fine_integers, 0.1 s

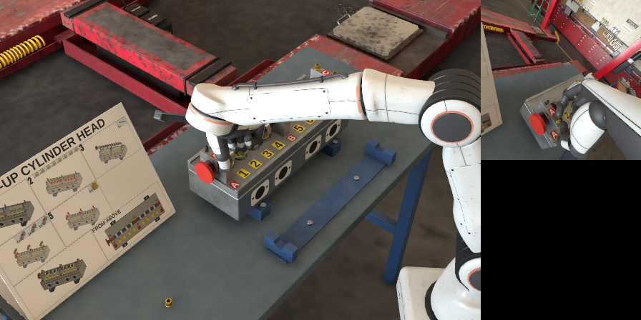R 580 -243 186, -1 0 -100, -22 -98 0, 0, tips 15 53 155, 34 76 158, 9 63 99, -14 59 88, -31 58 79. Base. Camera 478 805 1178, 5 -73 -68, -100 -7 0
58016,-24342,18628,31187,-3493,-83,0,1487,5273,15535,3355,7576,15764,945,6328,9892,-1405,5920,8824,-3085,5771,7932,0,0,0

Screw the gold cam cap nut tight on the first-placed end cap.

58037,-24350,18550,31189,-3500,-96,0,2387,5673,15235,2958,7078,15344,943,6324,9900,-1410,5920,8846,-3043,5775,7929,9,-8,1
